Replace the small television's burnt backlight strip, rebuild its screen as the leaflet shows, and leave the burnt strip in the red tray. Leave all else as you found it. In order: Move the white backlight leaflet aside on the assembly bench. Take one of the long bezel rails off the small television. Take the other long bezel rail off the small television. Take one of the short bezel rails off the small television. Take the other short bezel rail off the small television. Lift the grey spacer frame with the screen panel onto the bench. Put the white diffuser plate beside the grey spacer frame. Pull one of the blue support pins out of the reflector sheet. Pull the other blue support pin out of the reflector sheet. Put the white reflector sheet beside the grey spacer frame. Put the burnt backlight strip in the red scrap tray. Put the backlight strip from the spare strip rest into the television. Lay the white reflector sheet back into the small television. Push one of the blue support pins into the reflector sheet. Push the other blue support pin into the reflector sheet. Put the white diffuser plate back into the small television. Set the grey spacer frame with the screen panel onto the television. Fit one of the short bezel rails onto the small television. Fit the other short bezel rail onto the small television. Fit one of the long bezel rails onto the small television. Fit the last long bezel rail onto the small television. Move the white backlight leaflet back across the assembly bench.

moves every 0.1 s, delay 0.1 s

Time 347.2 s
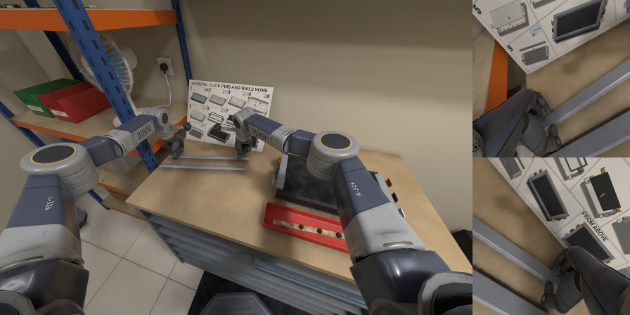C543 R502627385499594466504534594012t518528607i518566608m506544575r490541566l479539560e553562317 L430627388499594467496467406012t517472607i518435608m506457575r490460566l479461559e409560305

Rt500506497i501494497m500500497r500500497 Lt500496498i500504497m500500497r500500498l500500498
Rm500500497l501500497 Lt500493498i501506497r500500497
Rt500508497i501492497m500500497r500500497 Lm500500497l500500497
Rm500500497r500500497l501501497 Lt501493497i502509496m500500497r500500497
Rm500500497 Li502509497m500500497r500500497l501499498
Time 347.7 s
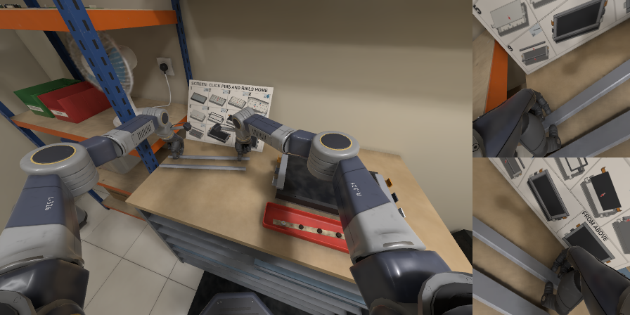C543 R502627385499594466504534594012t517527607i518565607m506544571r490540563l479539557e553562317 L430627388499594467496467406012t517473607i518435608m506457572r491460563l479461557e409560305

R501501499m500500497r500500497l500500498 L501500499m500500497l501499498
R501499499m500500497r500500497l500500498 L501498499m500500497r500500497l500499498
R501495498 L501494498
R501490498t501508497m500500497r499501497l500501498 L501490498i501509496m500500497r499499497l500500498
R500490498 L501490498
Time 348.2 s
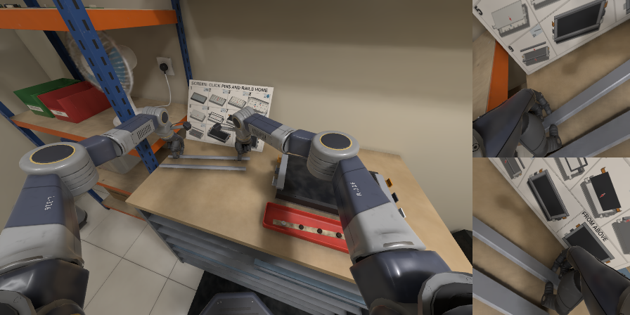C543 R502626385499594466504534594012t517528607i517565608m506544566r491540559l479540553e553561317 L430626388499594467496467406012t518472607i518436608m506456567r491460559l479459554e409560304

R500493499 L501492499m500500497l500499498e505495503
R501496499m500501498r500501499l500501499 Le505495502
R501499499 Lm500499498r500499499
L501500498
Rr500502499
